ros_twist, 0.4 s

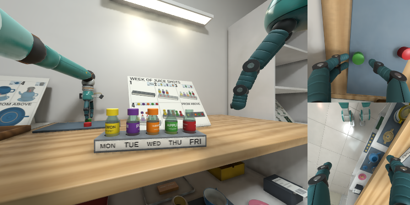R 371 14 130, 0 0 -100, 0 100 0, 126, tips 0 -75 146, 12 74 147, -12 74 147. L 304 770 46, 0 0 -100, -38 -93 0, 47, tips 0 33 145, 12 -31 147, -12 -32 146. Base. Head 46 0. Camera 159 64 126, 70 72 0, 72 -70 0

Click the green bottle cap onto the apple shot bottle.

right_twist: {linear: {x: 0.000, y: 0.000, z: 0.000}, angular: {x: 0.00, y: 0.00, z: 0.00}}
right_gripper: {position: 0.126}
right_thumb: {thumb_x: 0.000, thumb_y: 0.000, thumb_z: 0.000}
right_index: {index_x: 0.000, index_y: 0.000, index_z: 0.000}
right_middle: {middle_x: 0.000, middle_y: 0.000, middle_z: 0.000}
left_twist: {linear: {x: 0.001, y: 0.000, z: -0.039}, angular: {x: -0.02, y: -0.01, z: 0.00}}
left_gripper: {position: 0.034}
left_thumb: {thumb_x: 0.000, thumb_y: -0.010, thumb_z: 0.000}
left_index: {index_x: 0.000, index_y: 0.014, index_z: 0.000}
left_middle: {middle_x: 0.000, middle_y: 0.011, middle_z: 0.000}
cmd_vel: {linear: {x: 0.000, y: 0.000}, angular: {z: 0.000}}
head: {pan: 0.00, tilt: 0.00}
